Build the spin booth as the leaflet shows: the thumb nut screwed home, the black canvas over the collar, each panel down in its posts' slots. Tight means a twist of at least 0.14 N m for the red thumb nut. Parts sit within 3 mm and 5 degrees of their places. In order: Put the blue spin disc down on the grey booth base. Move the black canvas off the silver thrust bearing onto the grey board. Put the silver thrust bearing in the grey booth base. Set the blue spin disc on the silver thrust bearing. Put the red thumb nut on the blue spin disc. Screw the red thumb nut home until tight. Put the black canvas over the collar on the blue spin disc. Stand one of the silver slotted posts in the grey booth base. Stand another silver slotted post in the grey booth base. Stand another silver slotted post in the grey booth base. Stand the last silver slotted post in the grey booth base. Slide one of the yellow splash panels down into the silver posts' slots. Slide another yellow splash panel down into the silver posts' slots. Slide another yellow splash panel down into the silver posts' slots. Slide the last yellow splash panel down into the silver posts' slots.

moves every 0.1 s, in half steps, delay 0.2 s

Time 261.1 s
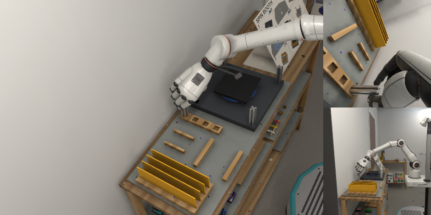C548 R487761492455584530444500417011t522543676i522590677m509562605r486557593l470556585e623671469

Rr501500500
hold
hold
R504496501
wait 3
Rt500506500i500493500
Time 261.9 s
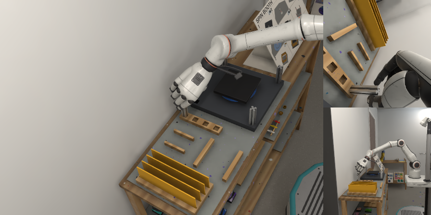C548 R487760492455584530444500417014t522541677i522592679m509562606r486557594l470556585e623671469

hold
Rt500506500i501493500
Rt500506500i501493500
Rt500503499i501495499m500500499
Rt500509497i501489496m500500497r499500497l500500497
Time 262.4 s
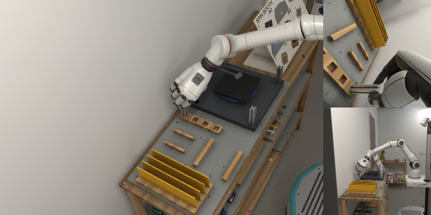C548 R487760492455584530444500417006t522547677i522586679m509562606r486557594l470556585e623671469

Rt501516495i502484494m500499495r500500496l500500496
Rt502519494i503483494r500500496l501500496
R502486501t502520494i503483494m500500495r500500496l501501496
R502470501m500500495r500500496
